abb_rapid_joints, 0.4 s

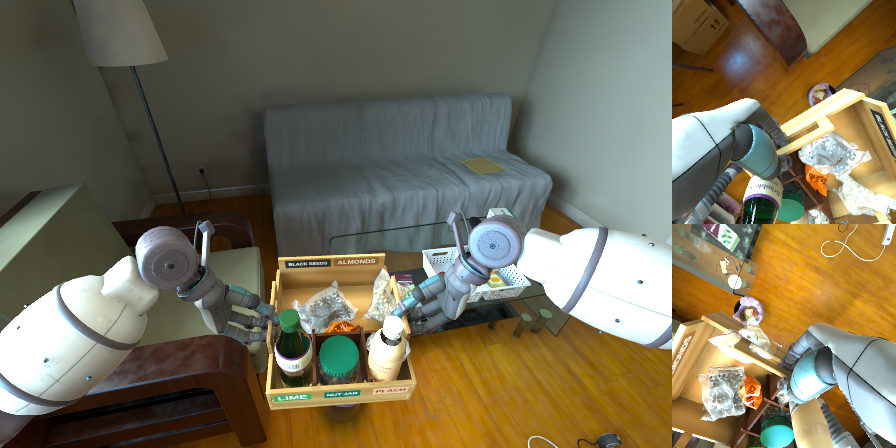R joints 79 51 -80 111 93 -71 132, 574 -65 1003, -21 86 -48, 9 -47 -88, 4, tips 21 52 151, 30 75 154, 5 78 154. L joints 25 49 -14 126 72 -94 145, 518 197 1007, 19 -86 -47, 11 -46 88, 6, tips 22 -49 152, 30 -74 153, 7 -76 154. Torso joints 546. Base. Head 8 36. Camera 147 12 1541, 80 11 -59, 14 -99 0
T_ROB_R: MoveAbsJ [79.2,51.3,-79.7,110.8,92.7,-71.3,132.4], vmax, fine, tool0;
T_ROB_R: g_MoveTo 3.7;
T_ROB_R: Set_thumb [20.7,52.4,151.1];
T_ROB_R: Set_index [29.9,75.0,154.1];
T_ROB_R: Set_middle [5.4,78.0,153.9];
T_ROB_L: MoveAbsJ [24.7,48.6,-14.2,126.2,72.2,-94.3,145.4], vmax, fine, tool0;
T_ROB_L: g_MoveTo 5.6;
T_ROB_L: Set_thumb [22.0,-48.7,152.1];
T_ROB_L: Set_index [30.5,-73.6,153.3];
T_ROB_L: Set_middle [6.5,-75.9,153.7];
Set_torso [546.4];
Set_base [0.0,0.0,0.0];
Set_head [8.1,36.0];

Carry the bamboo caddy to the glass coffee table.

T_ROB_R: MoveAbsJ [79.3,51.8,-79.4,110.7,93.6,-71.6,132.1], vmax, fine, tool0;
T_ROB_R: g_MoveTo 0.0;
T_ROB_R: Set_thumb [28.0,78.4,139.1];
T_ROB_R: Set_index [29.3,56.0,146.9];
T_ROB_R: Set_middle [5.5,64.9,148.8];
T_ROB_L: MoveAbsJ [24.1,49.0,-13.3,126.6,72.7,-94.0,145.5], vmax, fine, tool0;
T_ROB_L: g_MoveTo 0.3;
T_ROB_L: Set_thumb [25.1,-73.6,141.3];
T_ROB_L: Set_index [29.4,-52.7,144.1];
T_ROB_L: Set_middle [6.1,-62.8,147.5];
Set_torso [547.3];
Set_base [12.7,-8.1,0.5];
